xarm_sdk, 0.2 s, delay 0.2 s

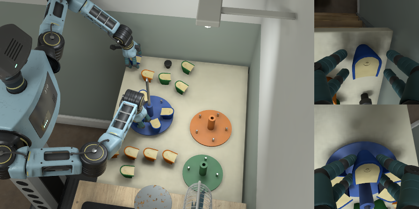R 391 170 84, -5 18 -98, -87 47 13, 28, tips 19 -22 129, 19 22 130, -19 27 131, -19 -28 131. L 305 530 40, 13 19 -97, -3 98 19, 61, tips 19 39 131, 19 -39 131, -19 -39 131, -19 38 131. Base. Camera 671 -664 1537, -12 53 -84, 99 16 -4
right.set_servo_cartesian([390.7, 169.9, 84.3, 172.4, 7.9, -119.6])
right.set_gripper_position(213)
right.move_thumb(18.9, -22.2, 129.4)
right.move_index(18.6, 21.9, 129.6)
right.move_middle(-18.6, 26.6, 130.7)
right.move_ring(-18.6, -28.1, 130.8)
left.set_servo_cartesian([304.5, 529.5, 40.2, 169.1, 7.8, -179.6])
left.set_gripper_position(466)
left.move_thumb(18.6, 38.9, 130.7)
left.move_index(18.6, -38.6, 131.0)
left.move_middle(-18.6, -38.8, 131.0)
left.move_ring(-18.6, 38.3, 131.3)
base.move(0.0, 0.0, 0.0)

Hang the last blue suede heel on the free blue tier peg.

right.set_servo_cartesian([390.1, 169.4, 58.6, 172.6, 8.0, -119.3])
right.set_gripper_position(95)
right.move_thumb(18.8, -7.7, 124.8)
right.move_index(18.6, -2.5, 120.2)
right.move_middle(-18.6, -4.7, 118.5)
right.move_ring(-18.6, 5.0, 116.8)
left.set_servo_cartesian([304.8, 529.4, 35.7, 169.1, 7.9, -179.7])
left.set_gripper_position(467)
left.move_thumb(18.6, 39.1, 130.7)
left.move_index(18.6, -39.0, 131.0)
left.move_middle(-18.6, -39.4, 131.0)
left.move_ring(-18.6, 38.7, 131.3)
base.move(-0.1, 0.1, 0.0)
